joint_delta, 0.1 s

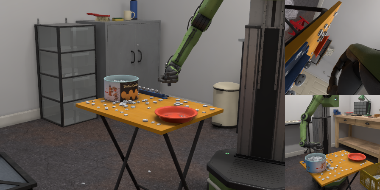R joints -25 32 43 74 -57, 266 -452 84, 92 -39 -7, 39 92 3, 0, tips 18 40 106, 19 53 107, 7 45 66, -10 42 59. Torso joints 706. Base. Camera 1870 226 444, -87 -42 -24, -44 90 1

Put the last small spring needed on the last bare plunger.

R501500497505497500t500501499i500498499m500500500r500500500 B500500500
